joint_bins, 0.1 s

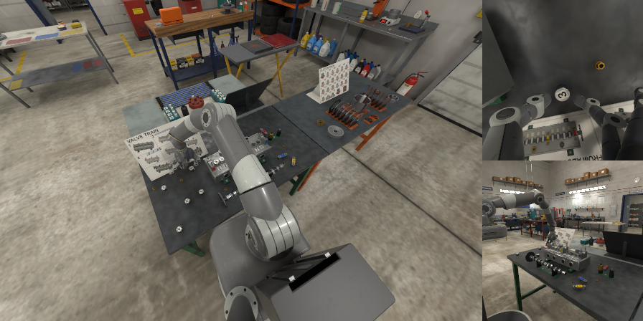R joints 3 70 30 74 -55 54 -57, 689 168 55, 0 0 -100, 16 99 0, 42, tips 0 -33 175, 30 124 157, 0 32 178, -30 125 157. Torso joints 901. Base. Head -26 55. Camera 5 125 959, 52 -26 -82, -44 -90 0

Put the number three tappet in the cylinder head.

128 130 127 126 128 127 128 70 128 128 128 128 128 128 128 128 128 128 128 128 128 128 128 128 128 128
